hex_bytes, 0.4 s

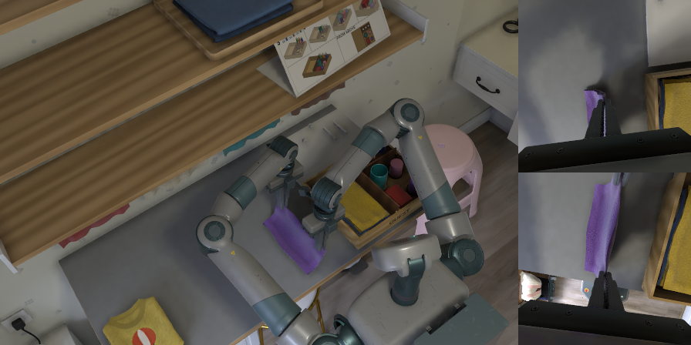R 65 1498 905, -7 100 -5, 82 9 57, 5. L -49 1498 1072, -7 100 -5, 82 8 57, 5. Base. Camera 1588, -7 78 63, 100 8 0

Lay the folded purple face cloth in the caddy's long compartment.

80898A6F8800800800FA880598D700800800800FB8800800800
